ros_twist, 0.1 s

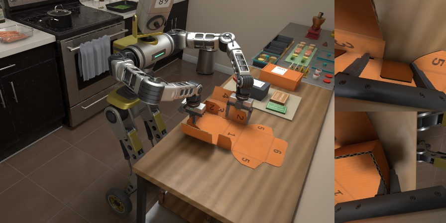R 367 -43 870, 3 15 -99, -100 -4 -4, 3. L 528 131 877, 1 -1 -100, 100 7 1, 98. Base. Camera 844 -1085 1684, -43 71 -56, 83 56 7

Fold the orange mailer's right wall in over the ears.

right_twist: {linear: {x: 0.000, y: 0.000, z: 0.000}, angular: {x: 0.00, y: 0.00, z: 0.00}}
right_gripper: {position: 0.000}
left_twist: {linear: {x: -0.028, y: -0.005, z: 0.081}, angular: {x: 0.00, y: 0.00, z: 0.00}}
left_gripper: {position: 0.098}
cmd_vel: {linear: {x: 0.000, y: 0.000}, angular: {z: 0.00}}
